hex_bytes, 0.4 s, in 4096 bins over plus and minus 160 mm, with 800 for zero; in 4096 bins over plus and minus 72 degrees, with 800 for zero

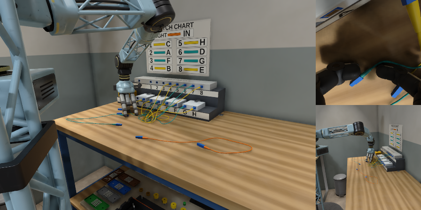R -203 341 1104, -5 100 1, 37 3 -93, 24, tips 0 -25 158, 30 124 157, 0 23 160, -30 125 157. Base. Camera 347, -1 28 96, 100 4 0

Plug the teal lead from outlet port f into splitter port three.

7F18077FD8147F8803D7480080080080083C7B8800800800800800800800800800
